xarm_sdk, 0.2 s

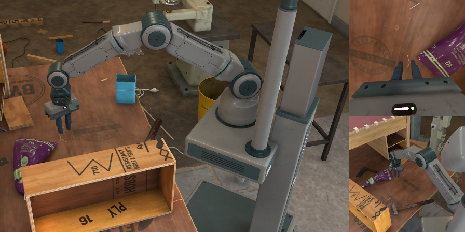R 572 377 60, 0 -1 -100, 38 93 -1, 22. Camera -343 1425 1137, 34 -73 -59, -89 -46 6
arm.set_servo_cartesian([572.3, 377.5, 59.8, -179.6, -0.1, 157.8])
arm.set_gripper_position(168)

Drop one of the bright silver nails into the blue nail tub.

arm.set_servo_cartesian([577.5, 379.1, 52.5, -179.9, 0.2, 156.8])
